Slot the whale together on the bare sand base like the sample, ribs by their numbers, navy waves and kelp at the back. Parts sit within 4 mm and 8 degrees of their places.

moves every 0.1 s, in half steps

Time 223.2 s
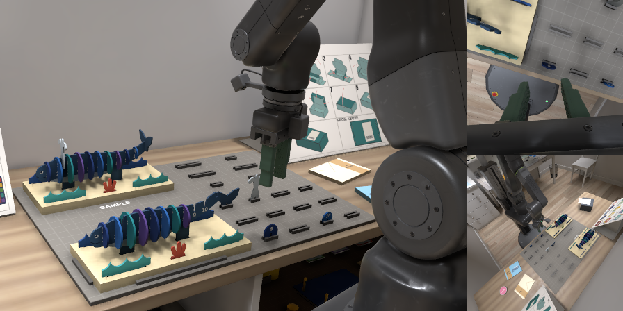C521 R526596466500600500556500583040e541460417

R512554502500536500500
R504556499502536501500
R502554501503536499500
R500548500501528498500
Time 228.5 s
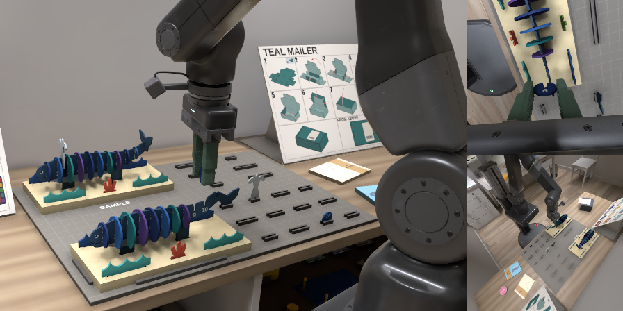C521 R495593457500600500455500590029e530461411

R483538495500468500500
R492536498499476502500
R499522497
R503506499500496500500
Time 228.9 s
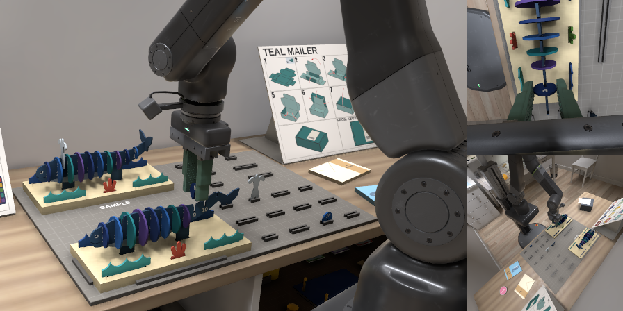C521 R493600457500600500443500582029e524464414

hold
hold
R501518498
R500536500
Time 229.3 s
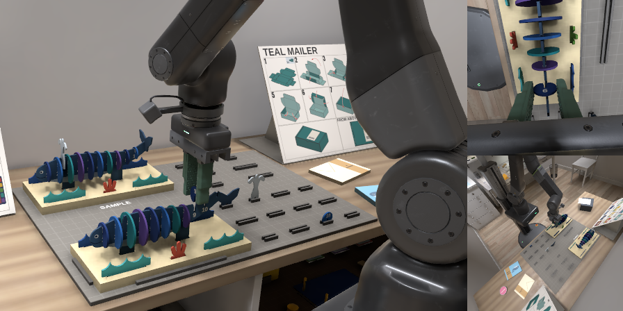C521 R493602456500600500443500582029e523465415

R500538500
R503530499
R503522499
R501514498
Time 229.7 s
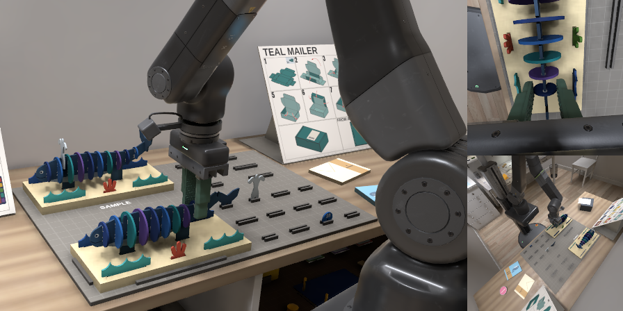C521 R493608457500600500443500582029e518468419

hold
R503502499
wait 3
R503500499500500500510
R503500499500500500508
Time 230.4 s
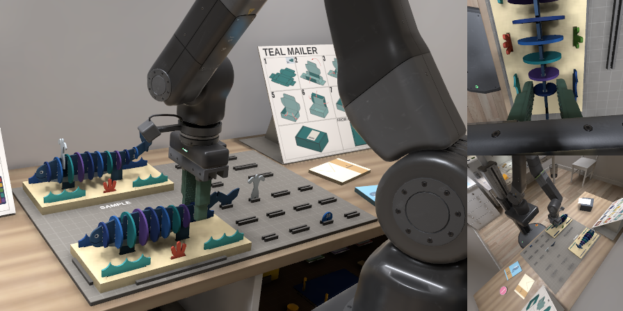C521 R493608457500600500443500582029e517469419

hold
hold
hold
hold
R500486500502504501500
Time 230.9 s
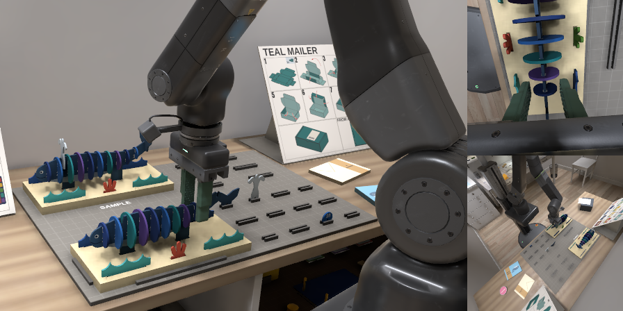C521 R493608457500600500443500582037e517469419

R500462500502512501500
R503440499500522500500
R504424499500530500500
R515424507500536500497
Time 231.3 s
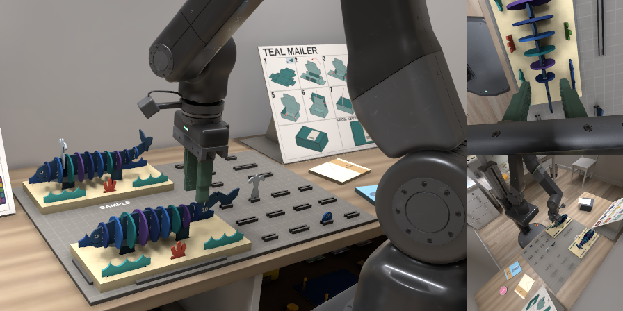C521 R493597457500600500456500590037e525463413

R533432514500538500500
R553448525500540500500
R566468531500540500500
R574486533500538500500
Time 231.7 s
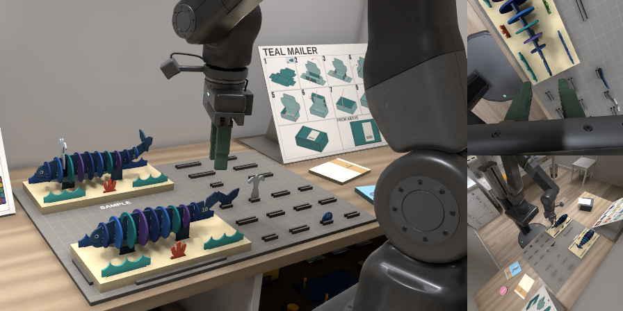C521 R503586462500600500483500599034e537459409

R575498536500538500500
R575506536500538500500
R573512535500538500500
R573516535501538498500
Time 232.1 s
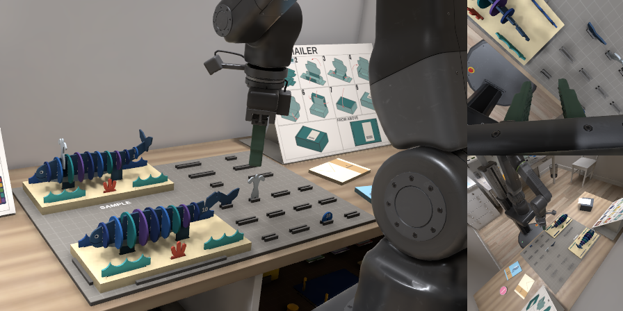C521 R519587469499600500512500599034e542458413

R573518535501538498500
R574520533501538498500
R572524533500540500500
R569528534500540500500
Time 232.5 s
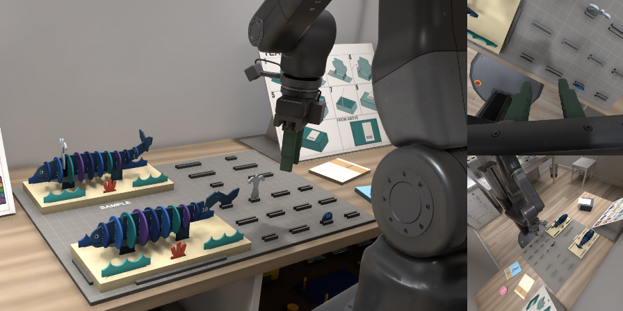C521 R535591477499600500540500592034e546460421

R569532534501538498500
R566538531503538499500
R563544528503538499500
R554552523500538500500
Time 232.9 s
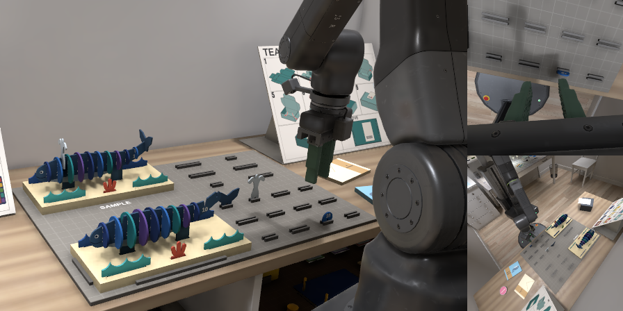C521 R549600483500600500564500577034e549464432

R544562520500538500500
R531562514501534498500
R517554507501524498500
R506536502500514500500
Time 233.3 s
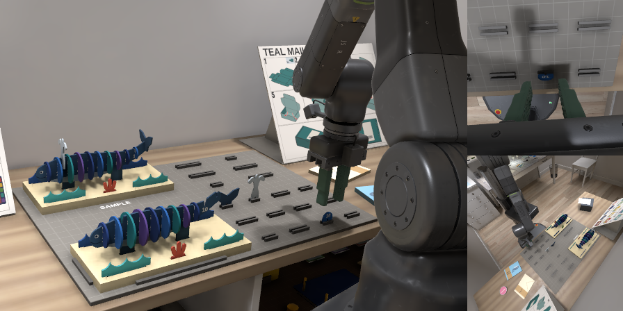C521 R556613487500600500581500559034e549472445

R501516498
hold
hold
hold
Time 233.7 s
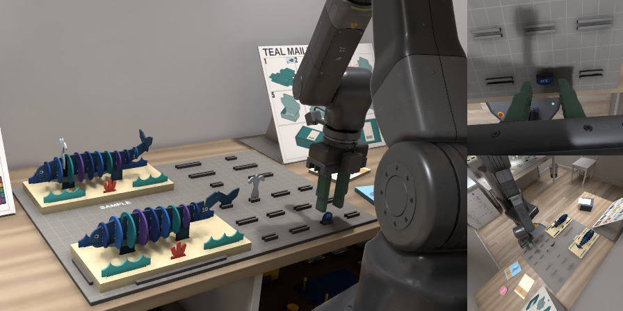C521 R556615487500600500582500557034e549473447

hold
hold
R499498496
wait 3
R499512497
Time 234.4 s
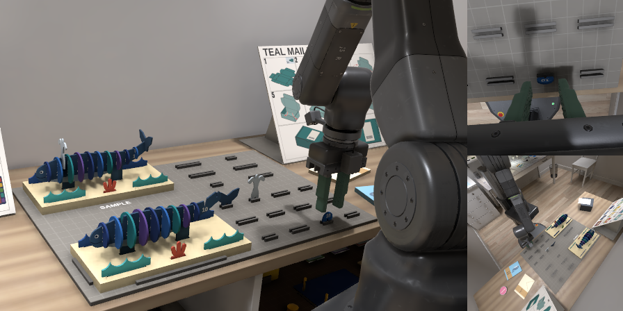C521 R556615487500600500582500557034e549473447

R499522497
R500526500
R500522500
R501514498
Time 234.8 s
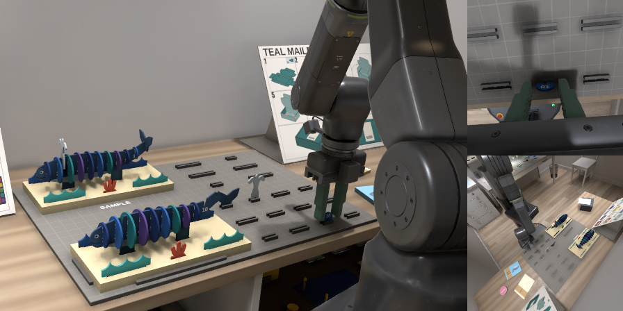C521 R556620487500600499582501557034e548476451

R499506497
hold
hold
R501498498502500501484
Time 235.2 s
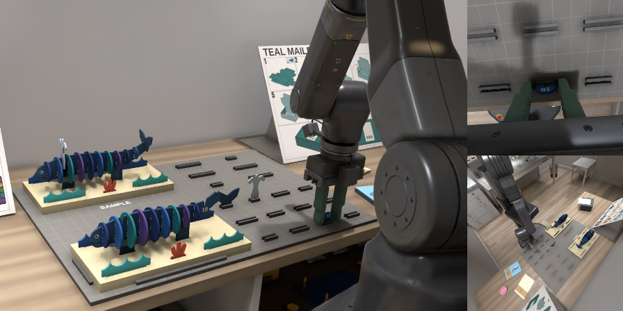C521 R556621487500600500582500557034e548477452

hold
R501500498
hold
hold
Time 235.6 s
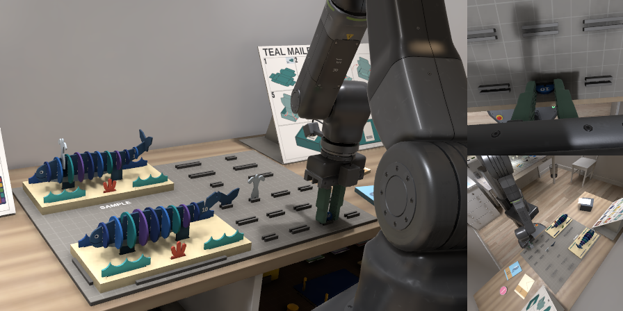C521 R556621487499600500582500557022e548477452

hold
R501500498500500500494
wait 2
R501474498501494498500
R501448498501486498500
R499424497500474500500
